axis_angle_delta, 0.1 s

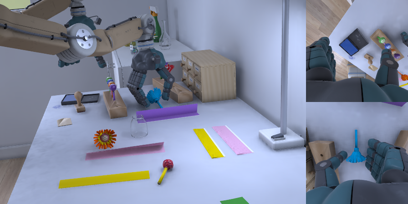R 719 -311 32, -1 -10 -99, -83 55 -4, 63, tips 0 -45 180, 43 43 183, 14 43 183, -14 43 183, -43 43 183. L 678 -5 161, 0 0 -100, 0 -100 0, 156, tips 0 97 180, 43 -93 183, 14 -93 183, -14 -93 183, -43 -93 183. Camera -381 -1169 428, 75 59 -29, 60 -80 -8

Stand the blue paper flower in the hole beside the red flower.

right position: 0.0 0.0 -0.1; rotation: -0.98 -0.12 -0.14 0.2; gripper: 4.2; thumb: 0.0 1.1 0.0; index: 0.0 -1.1 0.0; middle: 0.0 -1.1 0.0; ring: 0.0 -1.1 0.0; little: 0.0 -1.1 0.0
left position: 0.0 0.0 0.0
